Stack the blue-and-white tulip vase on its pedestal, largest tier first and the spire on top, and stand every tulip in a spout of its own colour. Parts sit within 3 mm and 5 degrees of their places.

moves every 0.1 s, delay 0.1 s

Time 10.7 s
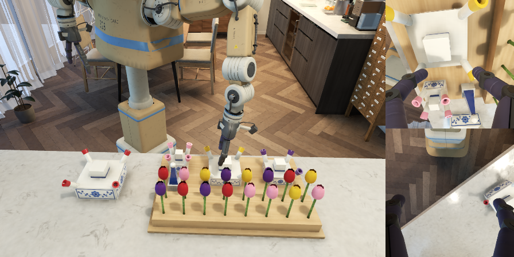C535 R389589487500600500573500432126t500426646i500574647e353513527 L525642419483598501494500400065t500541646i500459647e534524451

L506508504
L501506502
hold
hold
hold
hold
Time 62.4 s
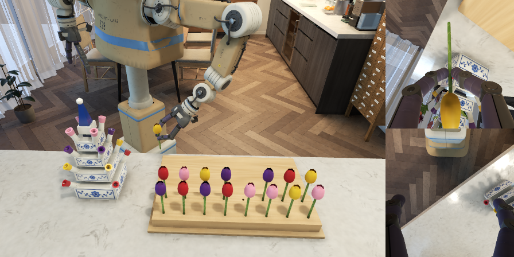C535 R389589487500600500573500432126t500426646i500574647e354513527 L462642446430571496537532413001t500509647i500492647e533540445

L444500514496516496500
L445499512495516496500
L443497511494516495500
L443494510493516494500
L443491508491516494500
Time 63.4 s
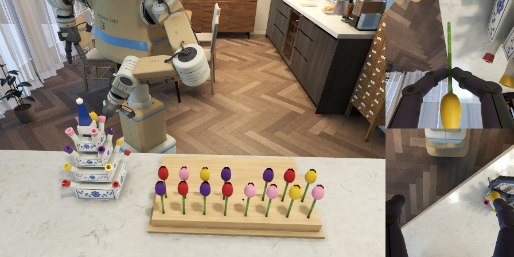C535 R389589487500600500573500432126t500426646i500574647e354513527 L406635452448585508487501401001t500509647i500492647e491565425

L465474497487513492500
L469470495486512491500
L472464493486512491500e441457498
L479461491487511492500e457445499
Re501501499 L487461489489509494500e474446503
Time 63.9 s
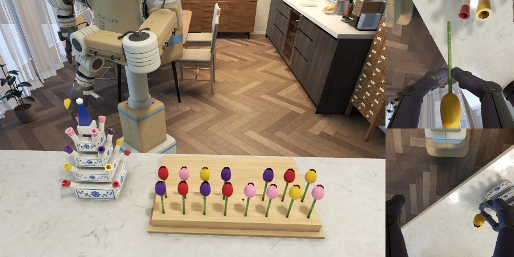C535 R389589487500600500573500432126t500426646i500574647e354512527 L391619448461592497464482408001t500509647i500492647e462547422

L496469488493506496500e490458503
L502480489496504497500e501472501
L506495491e505487500
L506504493e506497499
L504506497499500500500
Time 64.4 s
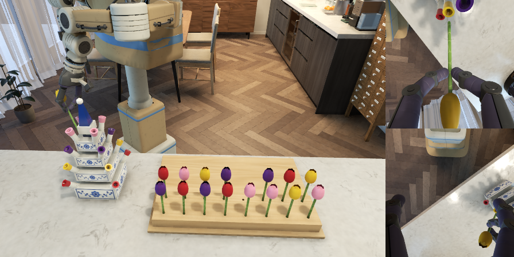C535 R389589487500600500573500432126t500426646i500574647e354513526 L391612442465593493458477412001t500509647i500492647e461534423

hold
hold
hold
hold
hold
L503504499502500502500
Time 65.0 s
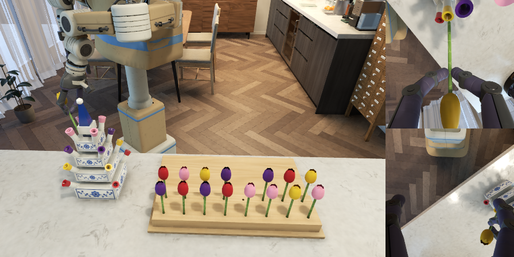C535 R389589487500600500573500432126t500426646i500574647e354513526 L391612442464593492458476413001t500509647i500492647e461535423

L506509496503500503500
L508513494
L508514494
L508515494500500501500
L507514495
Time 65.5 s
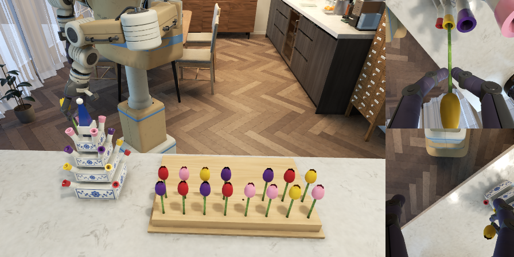C535 R389589487500600500573500432126t500426646i500574647e354513527 L395619438462592495458478412001t500509647i500492647e469541421

L506511496
L505508497
hold
L501500501
hold
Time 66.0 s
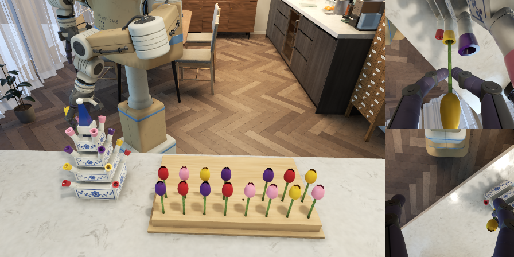C535 R389589487500600500573500432126t500426646i500574647e354513527 L397624436461592495458478412001t500509647i500492647e472544421

hold
Lt500497499i500506498
Lt500501500i500501500
Lt500502500i500498500
Lt500504500i500496500
Lt500509499i500489499
Lt500509499i500489499
Lt500506499i500492499
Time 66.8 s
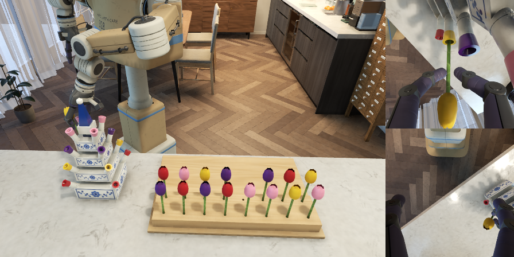C535 R389589487500600500573500432126t500426646i500574647e354513527 L397624436461592495459478412018t500518646i500484647e472544421

Li500497500
hold
Lt500499500
L502494502
L505486503
L509475503
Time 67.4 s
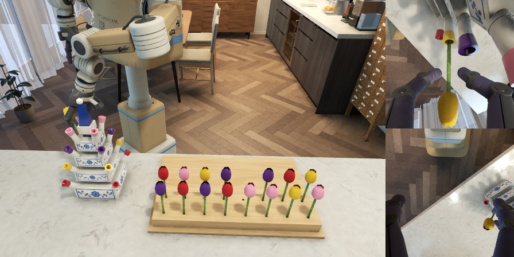C535 R389589487500600500573500432126t500426646i500574647e354513527 L398621436461592495458477412022t500519646i500481647e473542421

L512467503
L516459503502499500500
L519452503505497500500
L525451501509495501500e536478505
L532453497512492502500e548483508
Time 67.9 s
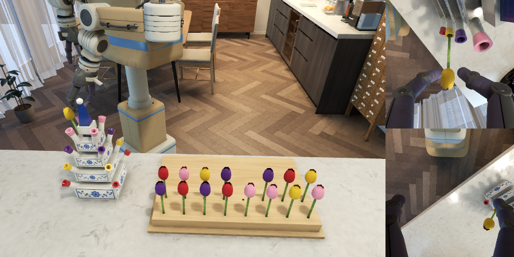C535 R389589487500600500573500432126t500426646i500574647e354513527 L407601437460592499462483409022t500519646i500481647e485532422

L540463493514490502500
L549475490514488503500
L554488487513488504500
L555498486511488504500
L555505486509488503500
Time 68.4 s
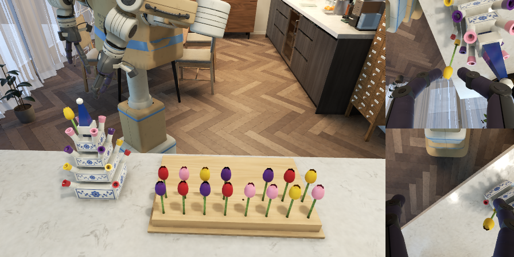C535 R389589487500600500573500432126t500426646i500574647e354513527 L432590430453587510482502402022t500519646i500481647e517536432

L553510487507488503500
L553513486505488504500
L553516487504488503500
L554518487503487503500
L553519487502487503500e527505540
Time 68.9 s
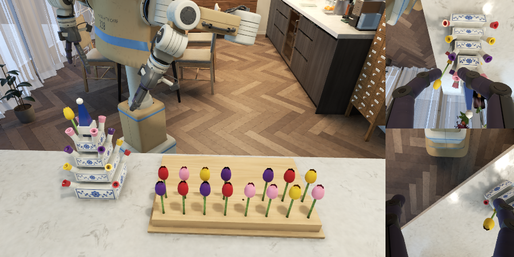C535 R389589487500600500573500432126t500426646i500574647e353513527 L459598423445583507504511401022t500519646i500481647e539546453

L552519487501487503500
L552519487500487503500
L551520488499486502500
L550520488498486502500
L550521488497485503500e508507526
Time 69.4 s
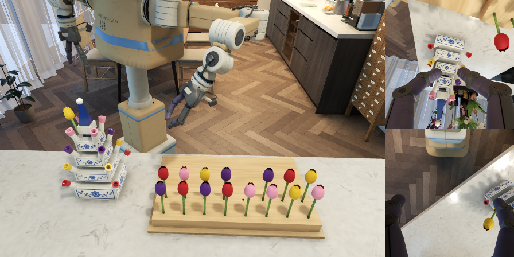C535 R389589487500600500573500432126t500426646i500574647e353513527 L486609415439579494526513404022t500519646i500481647e548547471

L551521488496485503500e505509525
L551522488495484502500e505510520
L550522488495483502500e502511519
L547522488494482502500e501515517
L546523487493481502500
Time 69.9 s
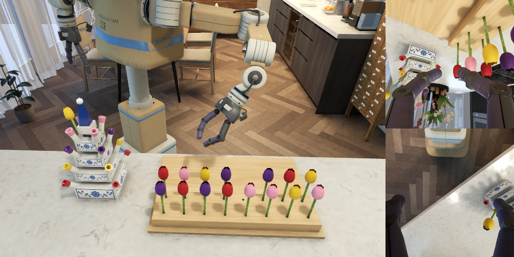C535 R389589487500600500573500432126t500426646i500574647e353513527 L513621407440574470552508415022t500519646i500481647e550552482

L543525485492482502500
L540527482492483502500
L529529478494486501500
L513531475495490500500e489529483
L497528475497494500500e488526478
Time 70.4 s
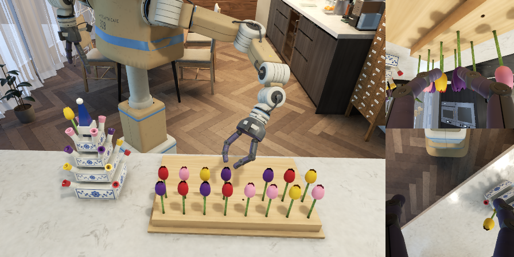C535 R389589487500600500573500432126t500426646i500574647e353513527 L530636396449568447572501431022t500519646i500481647e547564482

L488523479e488521479
L486517484
L488511489
L492506494
hold
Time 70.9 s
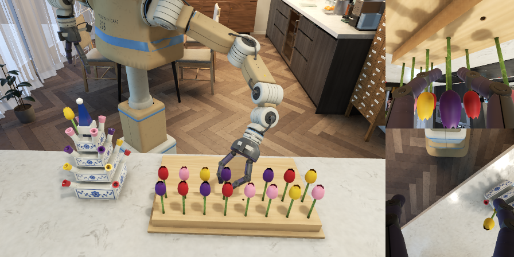C535 R389589487500600500573500432126t500426646i500574647e353513527 L525646388450567446574501433022t500519646i500481647e542571474

L499499501
hold
hold
Lt500496501i500506500
hold
Lt500495500i500506500
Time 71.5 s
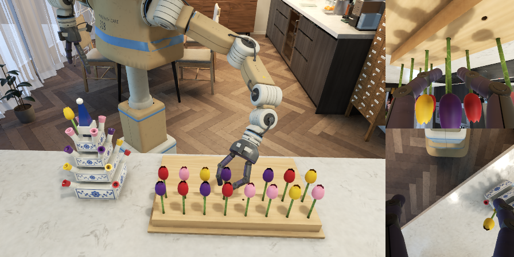C535 R389589487500600500573500432126t500426646i500574647e353513527 L525646387450567446574500433016t500517647i500484647e542572473

Lt500494500i500506500
Lt500494500i500506500
Lt500494500i500506500
Lt500494500i500506500
Lt500497499i500504498
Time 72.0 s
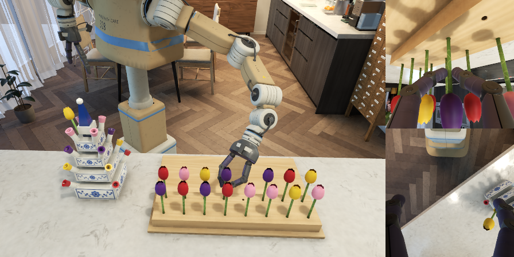C535 R389589487500600500573500432126t500426646i500574647e353513527 L525646387450567446574500433003t500510647i500490648e542572473

Lt500495497i500509495
Lt500495497i500510495
L500492502t500493497i500511496
L500482502
L499474503
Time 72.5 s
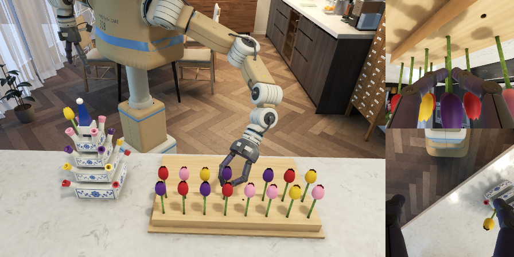C535 R389589487500600500573500432126t500426646i500574647e353513527 L525643387450567445574500433001t500509646i500491647e543570474

L499468503
L495463507501502499500
L488457514505505498500
L479457521508509498500
L471462525510513497500e504475494
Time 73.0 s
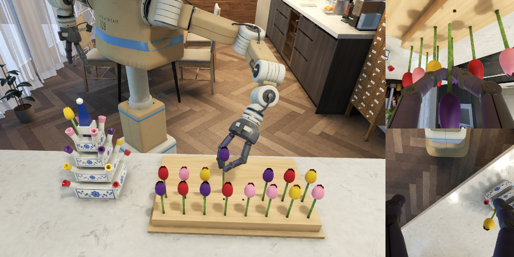C535 R389589487500600500573500432126t500426646i500574647e353513527 L520625392449572453570502429001t500509646i500491647e548559479

L466468526511515496500
L463473526511516496500
L459477527511517496500
L456480527510517496500e495480478
L453482527508516496500e495478478
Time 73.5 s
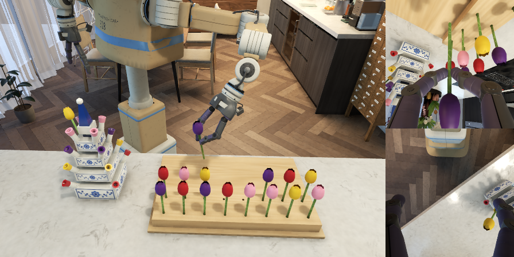C535 R389589487500600500573500432126t500426646i500574647e353513527 L501612406447583481549512414001t500509646i500491647e548549472

L451483528507516496500e494479476
L450486527505516497500e490482476
L449488526504515497500
L448490525503515498500
L449490524502514498500
